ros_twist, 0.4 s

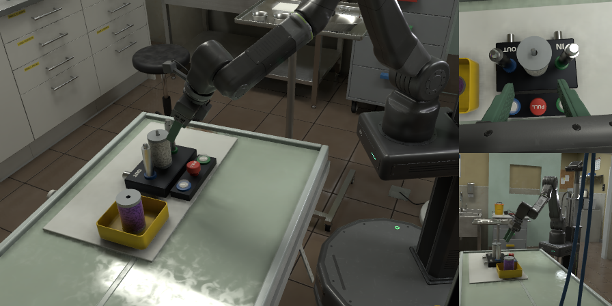R 722 142 158, 44 -20 -88, -41 -91 1, 59. Camera 633 1154 783, -3 -82 -57, -100 6 -4

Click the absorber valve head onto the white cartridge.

twist: {linear: {x: -0.143, y: 0.067, z: -0.082}, angular: {x: -0.02, y: -0.05, z: 0.00}}
gripper: {position: 0.053}
